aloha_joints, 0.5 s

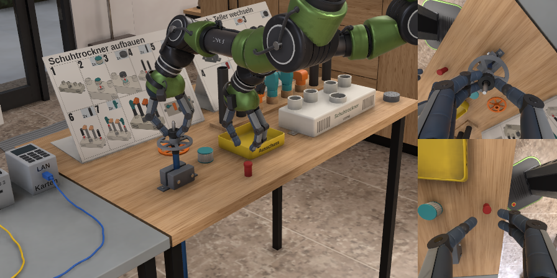R joints -20 -15 102 -28 -63 -130, 389 -152 92, -8 0 -100, -92 38 8, 36, tips 0 -27 146, 12 26 147, -12 26 147. L joints -37 23 66 -26 -64 -129, 549 -84 140, -9 -1 -100, 99 13 -9, 19, tips 0 19 144, 12 -17 146, -12 -17 146. Torso joints 808. Base. Camera 90 1125 685, 27 -87 -41, -96 -27 -5
[-0.640, 0.394, 1.143, -0.460, -1.118, -2.254, 0.15, 0.000, 0.019, 0.144, 0.012, -0.017, 0.146, -0.012, -0.017, 0.146, -0.356, -0.265, 1.776, -0.489, -1.095, -2.274, 0.28, 0.000, -0.027, 0.146, 0.012, 0.026, 0.147, -0.012, 0.026, 0.147, 0.808, 0.000, 0.000, 0.000]

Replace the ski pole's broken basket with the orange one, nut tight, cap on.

[-0.662, 0.594, 0.820, -0.558, -1.667, -1.143, 0.02, 0.000, -0.013, 0.126, 0.012, 0.009, 0.133, -0.012, 0.011, 0.132, -0.356, -0.265, 1.776, -0.488, -1.094, -2.275, 0.29, 0.000, -0.027, 0.146, 0.012, 0.026, 0.147, -0.012, 0.026, 0.147, 0.808, 0.000, 0.000, 0.000]
